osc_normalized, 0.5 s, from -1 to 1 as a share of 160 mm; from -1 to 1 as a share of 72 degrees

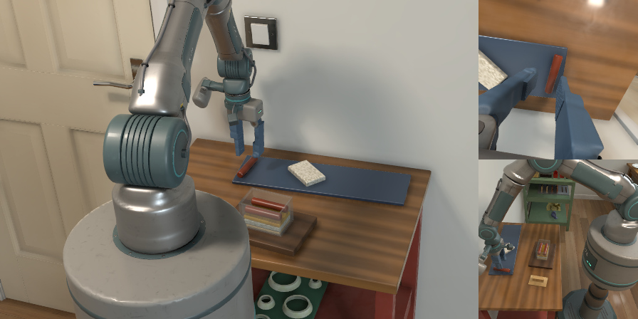R 624 -72 69, -1 0 -100, 35 94 -1, 36. Camera -1108 -351 1165, 83 14 -54, 12 -99 -7

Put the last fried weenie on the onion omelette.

[0.009, -0.001, -0.062, -0.003, -0.001, -0.005, 0.19]
